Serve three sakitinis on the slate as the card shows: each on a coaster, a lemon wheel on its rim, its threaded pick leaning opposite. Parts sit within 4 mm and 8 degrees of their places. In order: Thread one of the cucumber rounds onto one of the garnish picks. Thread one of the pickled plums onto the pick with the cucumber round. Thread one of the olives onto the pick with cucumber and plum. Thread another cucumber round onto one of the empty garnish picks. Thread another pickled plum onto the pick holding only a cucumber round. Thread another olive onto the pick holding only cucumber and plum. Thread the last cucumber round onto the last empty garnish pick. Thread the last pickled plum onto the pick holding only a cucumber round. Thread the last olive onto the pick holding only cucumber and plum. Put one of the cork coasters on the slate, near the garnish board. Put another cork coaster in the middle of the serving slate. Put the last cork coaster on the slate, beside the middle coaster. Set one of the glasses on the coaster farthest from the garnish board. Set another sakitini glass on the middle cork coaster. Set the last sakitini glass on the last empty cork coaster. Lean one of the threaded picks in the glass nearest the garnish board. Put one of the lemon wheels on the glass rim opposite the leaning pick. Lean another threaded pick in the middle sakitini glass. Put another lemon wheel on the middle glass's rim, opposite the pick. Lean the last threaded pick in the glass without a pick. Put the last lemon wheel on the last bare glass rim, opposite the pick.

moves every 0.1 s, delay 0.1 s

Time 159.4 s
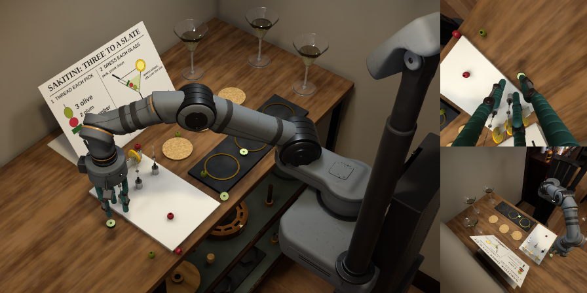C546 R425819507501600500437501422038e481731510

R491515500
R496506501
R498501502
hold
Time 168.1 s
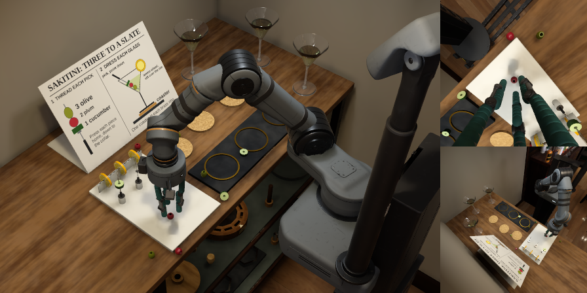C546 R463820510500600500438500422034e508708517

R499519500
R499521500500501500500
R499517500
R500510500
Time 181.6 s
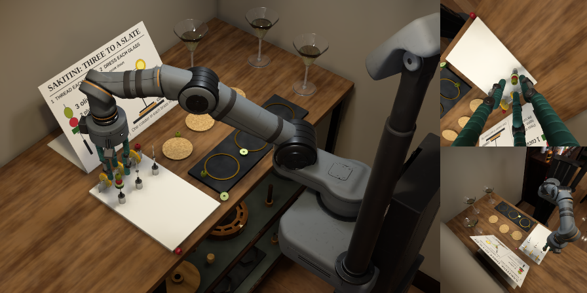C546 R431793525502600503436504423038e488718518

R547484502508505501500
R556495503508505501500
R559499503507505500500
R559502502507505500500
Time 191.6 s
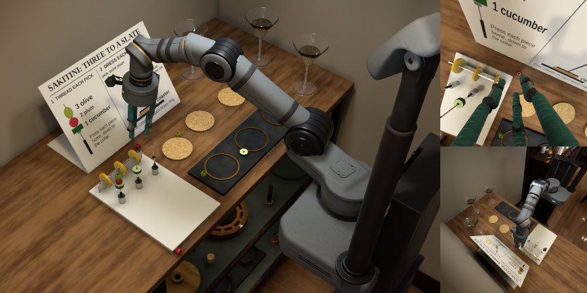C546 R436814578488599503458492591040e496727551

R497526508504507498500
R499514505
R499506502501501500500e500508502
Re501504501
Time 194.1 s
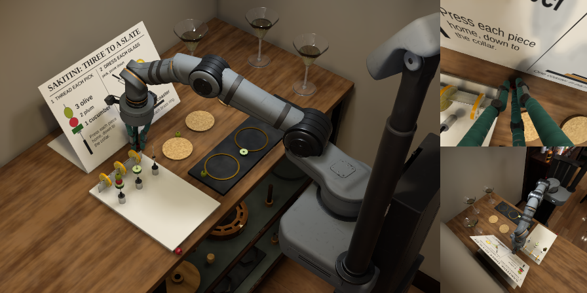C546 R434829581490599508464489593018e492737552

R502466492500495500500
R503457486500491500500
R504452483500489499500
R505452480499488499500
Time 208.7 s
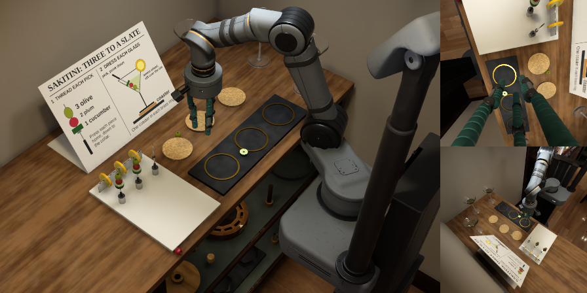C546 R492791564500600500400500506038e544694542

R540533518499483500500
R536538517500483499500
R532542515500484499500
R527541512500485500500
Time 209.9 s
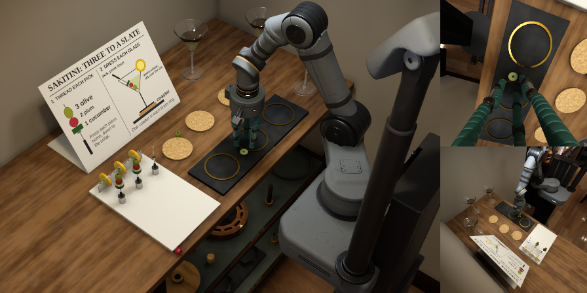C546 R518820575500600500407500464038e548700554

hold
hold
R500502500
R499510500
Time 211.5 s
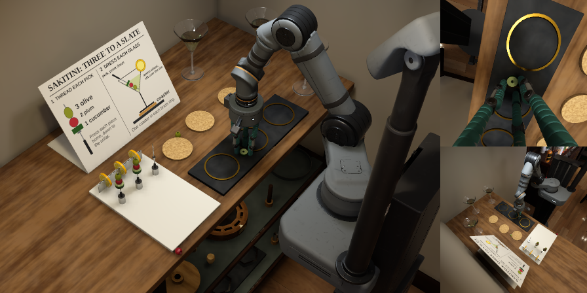C546 R517829576500600500407500464031e543705558

hold
R499498500
R496489500500500500494
R490479501
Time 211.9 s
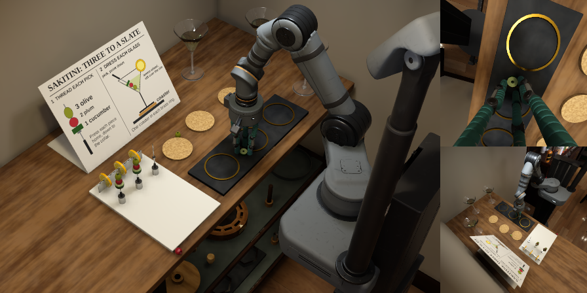C546 R517827576500600500407500464030e543704557

R474475504
R458476506
R449478507
R447478506
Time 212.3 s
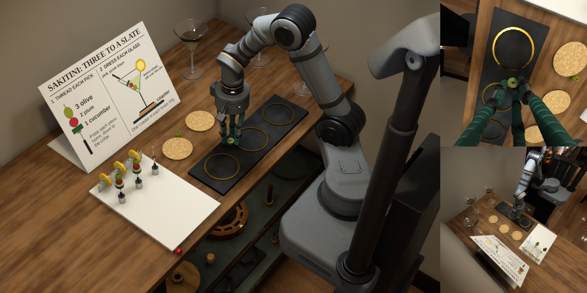C546 R501816578500600499407500464028e538703555

R447477502
R448477498
R448477491
R449477485
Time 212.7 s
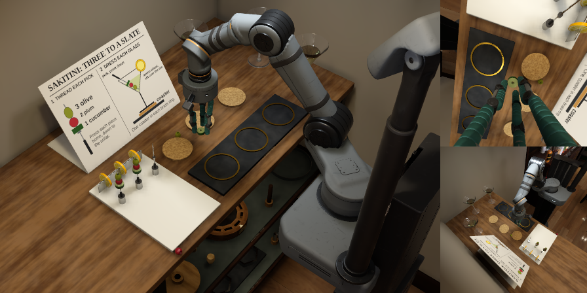C546 R479806577500600499407500464028e525706552

R452477478
R455478472
R457478469
R459479470
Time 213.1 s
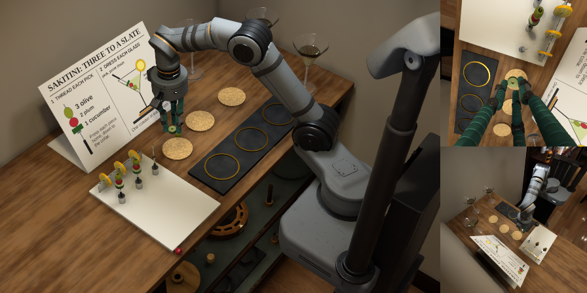C546 R459796566500600500407500464028e512708545

R467484475
R476489482
R487494490
R495497497
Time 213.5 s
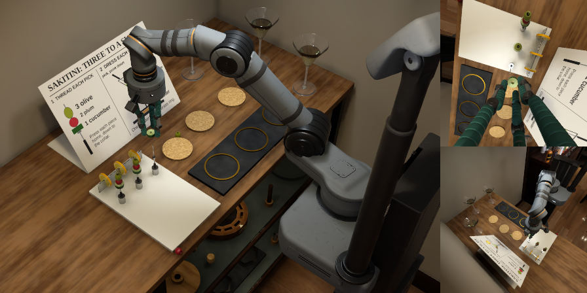C546 R449790557500600500407500464028e504711539

R498499499
hold
hold
hold
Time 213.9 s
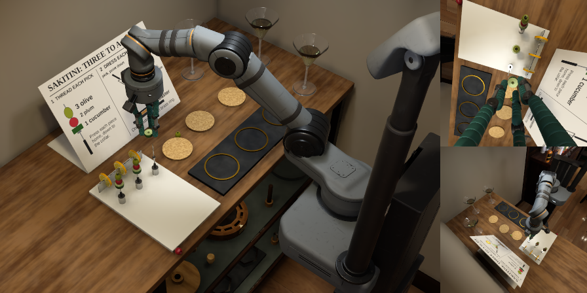C546 R448790557500600500407500464028e504711539

hold
R504507496
R507513493499500499500
R506515494
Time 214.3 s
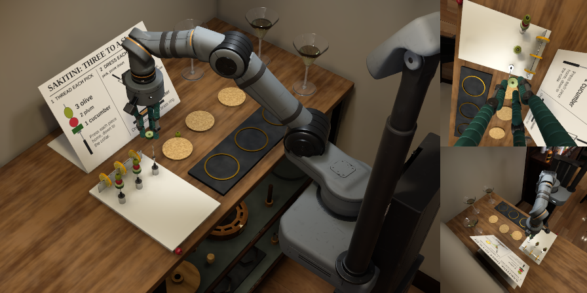C546 R450793556501600500407500464028e505711539

R504515496
R501517498
R500519500e499508504
R500522500
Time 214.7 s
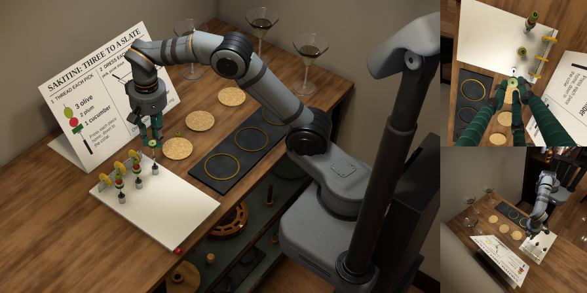C546 R450801555501600499407501464028e504713539

R500523500
R500520500
R500516500
R500511500
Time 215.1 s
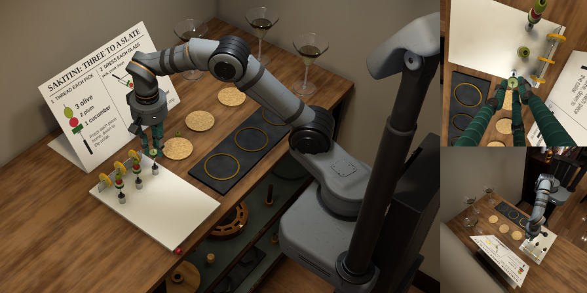C546 R450809555501600499407501464028e503716540

R500508500
hold
hold
hold
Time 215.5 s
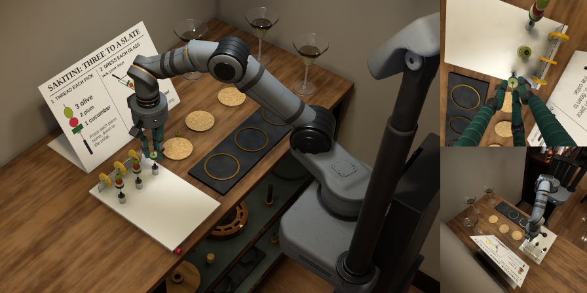C546 R450811555500600499407500464028e503716541

R499500500500500500500
hold
R500501500
hold
R500500500
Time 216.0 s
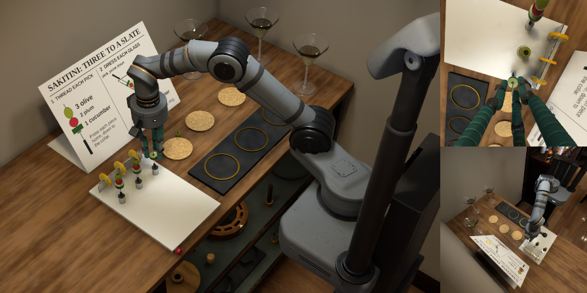C546 R450811555500600499407500464028e503716541

hold
hold
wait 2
R500500500500500500511
hold
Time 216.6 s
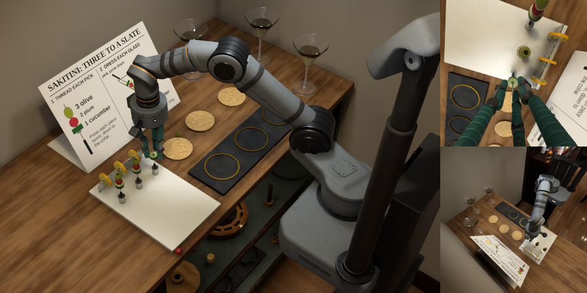C546 R450811555500600499407500464028e503716541

hold
hold
hold
hold
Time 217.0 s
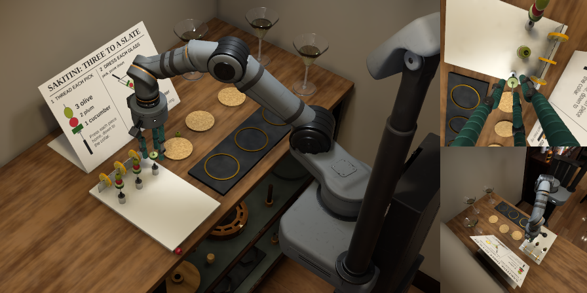C546 R450811555500600499407500464039e503716541

R500494500
R500483500500500499500
R501471499
R501462497500499500500
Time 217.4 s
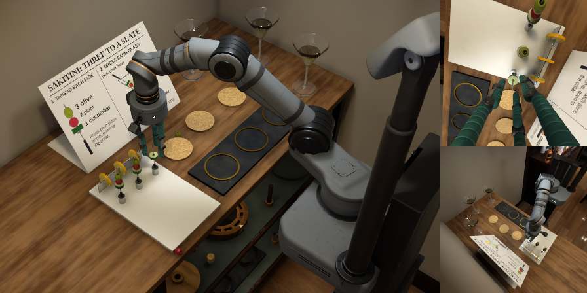C546 R450804555501600499407501464039e504714540

R504463485501495502500
R509470468503488504500
R514479453505483504500
R517485447505482504500
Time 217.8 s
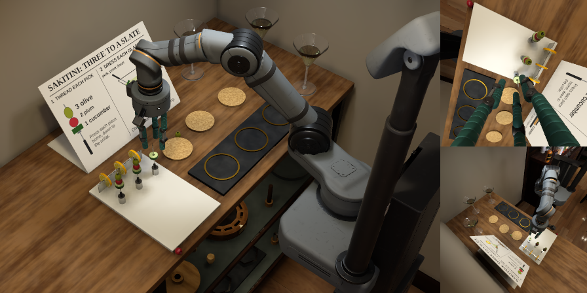C546 R454791542495600503414498450039e514703532

R517491446505482505500
R517495446506481505500
R517499446506481504500
R517503445507481503500
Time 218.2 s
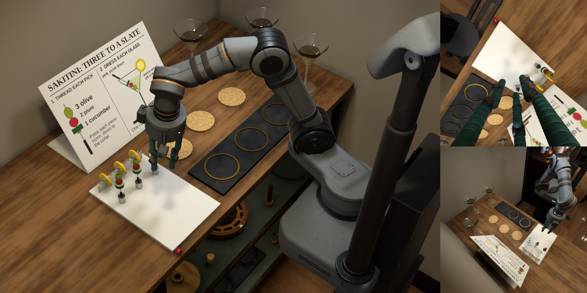C546 R461788519486598510431497427039e526696520

R516511447508480503500
R515520450508479503500
R513530456508480503500
R511539463509481503500
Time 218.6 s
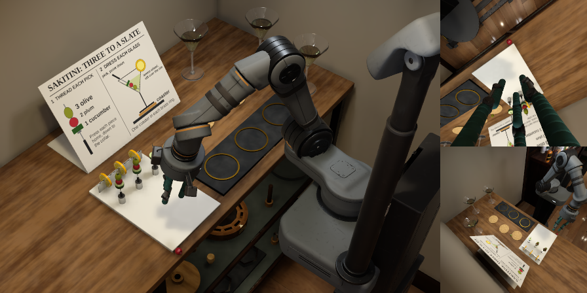C546 R468796497476596517456505410039e529695509

R510545468509481502500e487516468
R509548471509482502500
R507543476508485502500
R505533482506488501500
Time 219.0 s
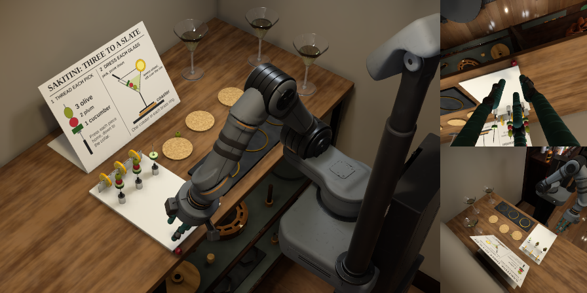C546 R471816484468592524480518404039e523704493

R503521489503492500500
R502510495501496500500
R501503499
R500501500
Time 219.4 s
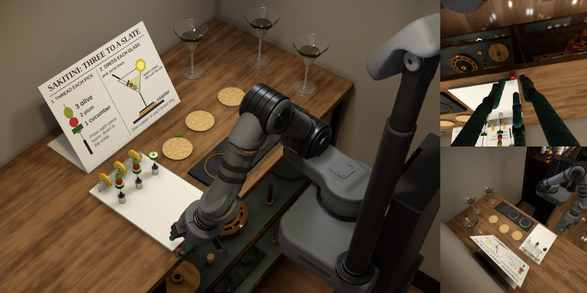C546 R472822481466591524487521403039e521707488

hold
hold
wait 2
R499503501500506500493
R497507502500512500500
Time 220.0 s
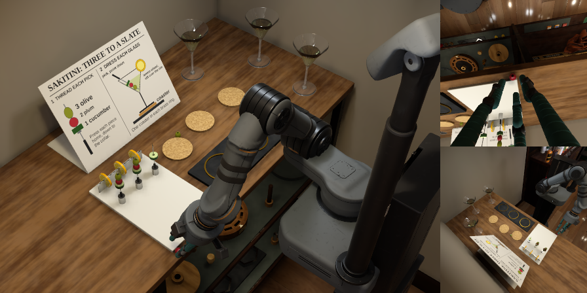C546 R472822481466591524487521403039e521708488

R495512503500513500500
R494515504500510500500
R495514505500506501500
R497511504
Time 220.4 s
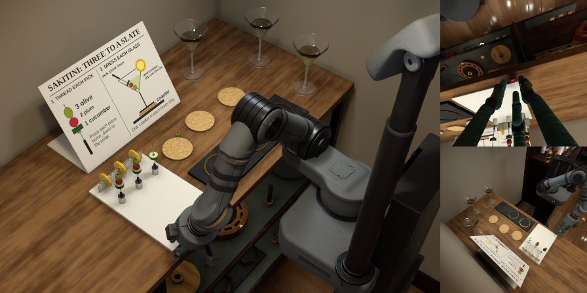C546 R470827482471591530470521407032e516713484

R499506502500500500500
R499502500
hold
hold
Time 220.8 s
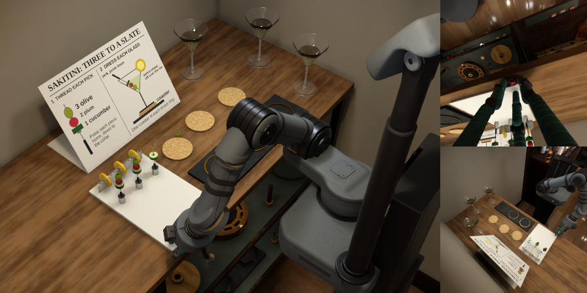C546 R469830483471591530470521407032e515714484

R500500500500500500486
hold
hold
hold
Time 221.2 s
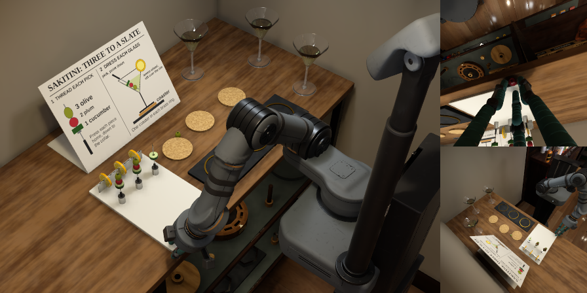C546 R469830483471591530469521407023e515714484

hold
hold
R501498500
R502489498499501501500
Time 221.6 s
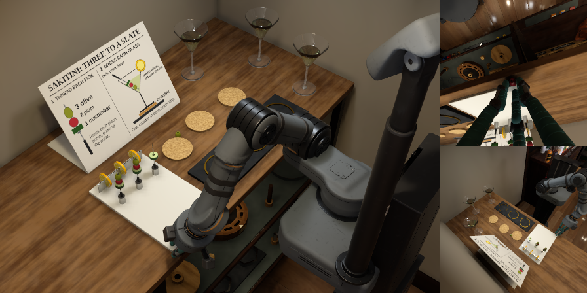C546 R469830483471591530470521407021e515714484

R504477496497503502500
R505464498492509504500
R505455504486516506500
R500452515482520507500
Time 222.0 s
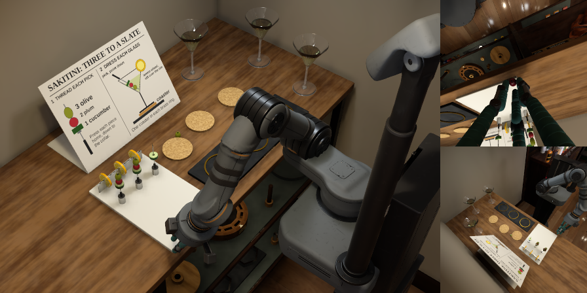C546 R471818482469592525460511409021e523704494

R495454525481521507500
R491458533481521505500
R488461536481520504500
R486467540481521503500
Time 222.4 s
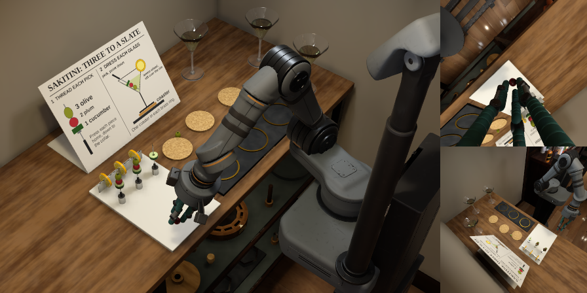C546 R469798494465593508435483426021e537695515

R486474544480521502500
R485482548480521501500
R483487550480521501500
R483493551480520500500
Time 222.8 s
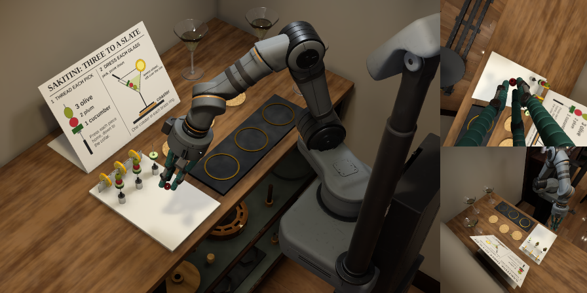C546 R463788513463593492417463458021e542694528

R483498551481519499500
R483500552481519498500
R483501552481519497500
R484504551480519496500
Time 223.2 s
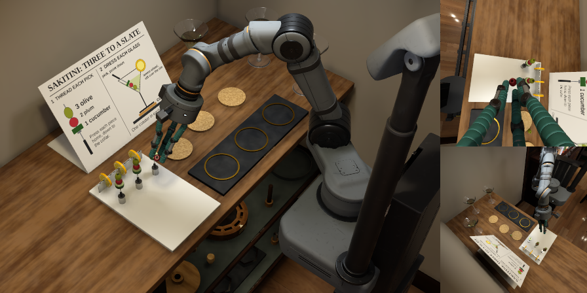C546 R455787536461589476409459496021e535699542

R485508547479519495500
R489512533483515495500
R493514518488511496500
R497510506494506498500
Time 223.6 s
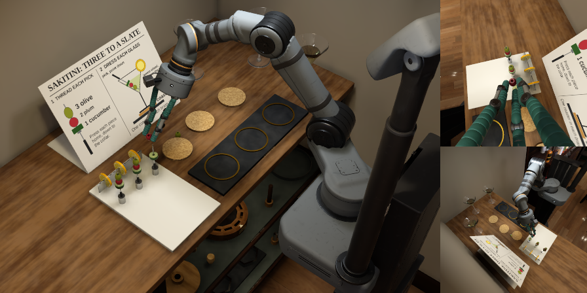C546 R450791554460583461409470528021e527709556

R499504502498503500500
R500501501
hold
hold
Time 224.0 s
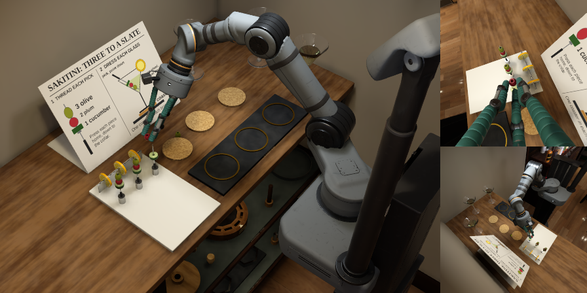C546 R450792555459582460410472533021e526710557

hold
hold
hold
R502504499495500503500
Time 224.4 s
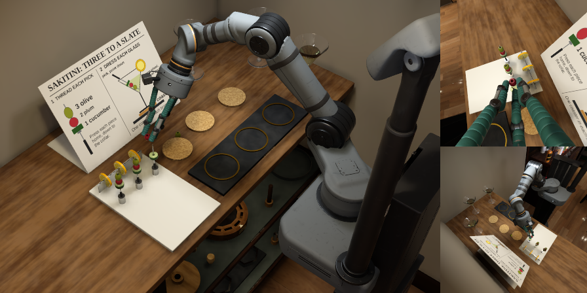C546 R450793555459582460410471533021e526710557

R505507499491500506500
R507510501489500508500
R506510501489501508500
R504512500493501505500
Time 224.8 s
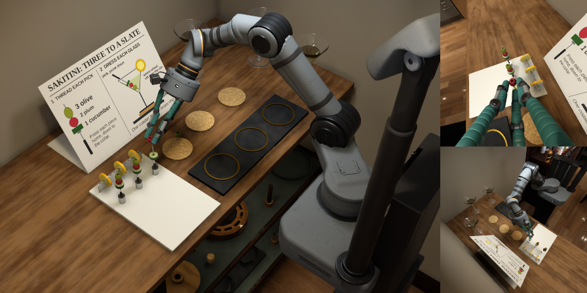C546 R452796555451571449413468538021e529714563

R501514499497500502500e502512507
R500519499
R500521500
R500521501
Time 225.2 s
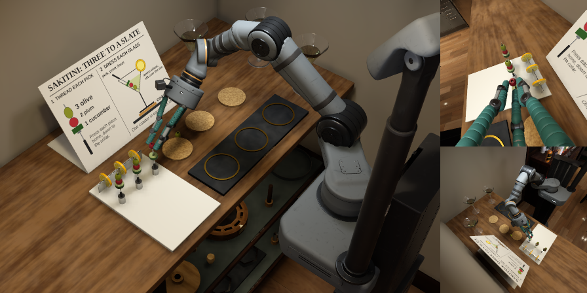C546 R452804554450569447414467539021e528720566

R500518500
R501513500
R501509500501500500506
R499508499
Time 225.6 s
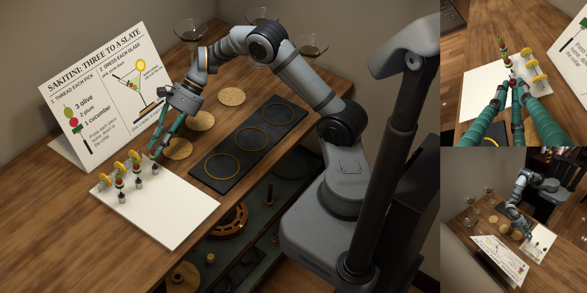C546 R453809555450569447414467539021e527722567

hold
R499504499500500499504
hold
hold
hold
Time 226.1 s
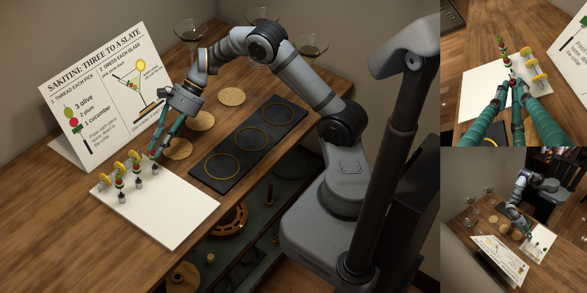C546 R452809555450568447414467539020e527722567

R499501500500500500500
hold
hold
hold
R500500500
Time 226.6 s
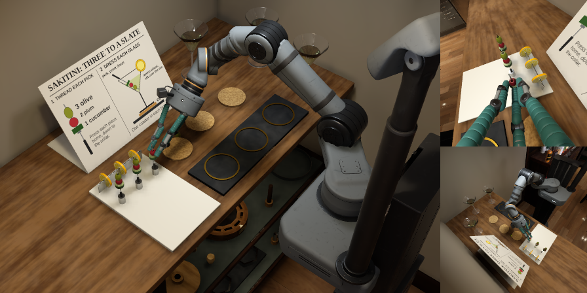C546 R452809555450568447414467539020e527722567

hold
hold
hold
R499500499500500500512
hold
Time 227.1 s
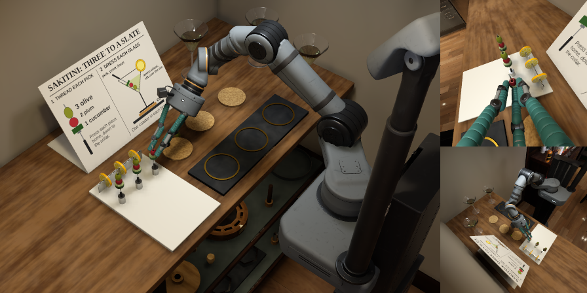C546 R452809555450569447414467539021e527722567

hold
hold
R501499502
R505494506
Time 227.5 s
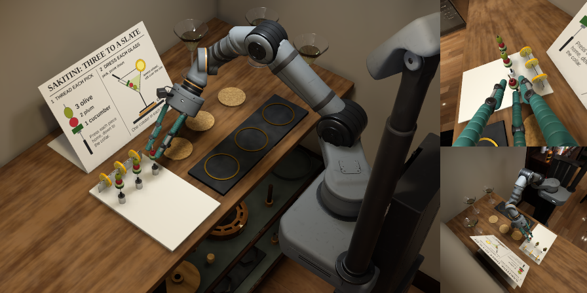C546 R452809555450569447414467539034e527722567

R510490512502499499500
R515493523508498494500
R517500534515497488500
R515513542521496483500
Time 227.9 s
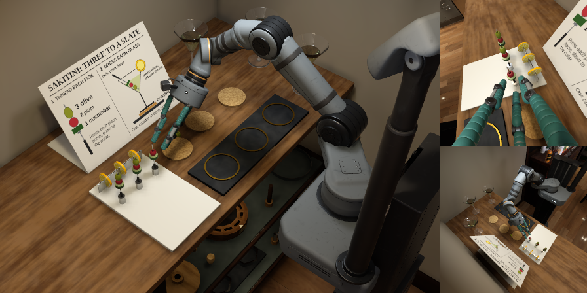C546 R458807565457578455411470533034e529718567

R512523546526495479500
R511527547527494477500
R510524545526495478500
R508518536521496482500
